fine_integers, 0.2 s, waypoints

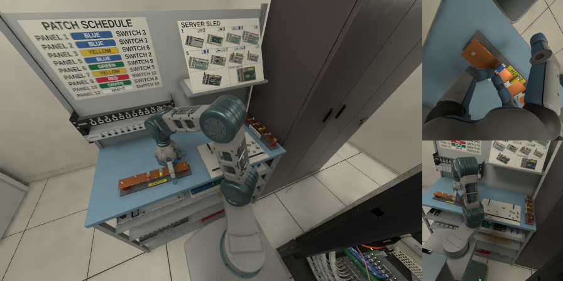R 482 172 87, 0 0 -100, 1 100 0, 0, tips 0 -8 158, 102 0 154, 0 9 158, -103 0 154. Base. Camera 16 134 675, 67 -25 -70, -35 -94 0
48185,17247,8737,220,31410,-1,0,0,-803,15785,10203,0,15363,0,921,15838,-10251,0,15365,0,0,0

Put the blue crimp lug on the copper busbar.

48189,17252,7928,75,31407,-48,28,0,-304,15510,10166,0,15383,0,-74,15328,-10241,0,15373,-1,0,6
